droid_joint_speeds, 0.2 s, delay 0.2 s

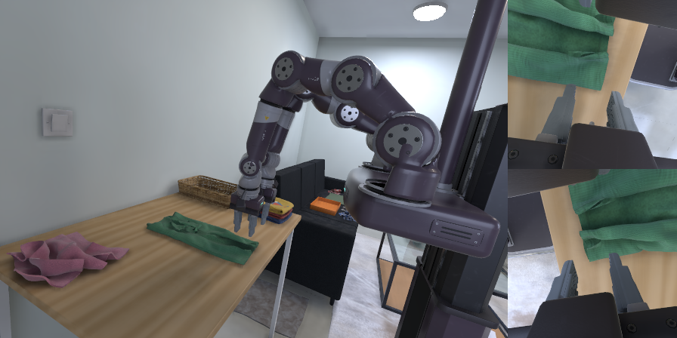R joints -16 67 -13 116 -137 -12 62, 423 -53 113, -1 14 -99, 100 3 0, 40. L joints -16 48 22 97 37 13 -109, 422 56 114, 1 -14 -99, -100 -3 0, 40. Torso joints 822. Base. Camera 150 743 463, 36 -91 -19, -91 -39 14

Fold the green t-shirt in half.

[0.02, 0.29, 0.07, -0.22, 0.49, 0.10, -0.52, 0.57, -0.01, 0.21, 0.24, -0.35, 0.29, -0.08, -0.29, 0.58, 0.000, 0.000, 0.000, 0.00]
